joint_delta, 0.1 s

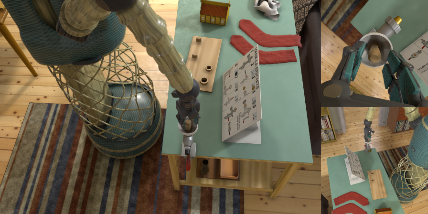R joints 148 27 -18 127 -43 -18 72, 513 -464 271, -1 -1 -100, 87 49 -1, 46. Torso joints 751. Base. Camera 568 -1109 1489, -12 50 -86, 99 9 -9

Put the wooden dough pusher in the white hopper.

R539502498504513464485500 B500500500
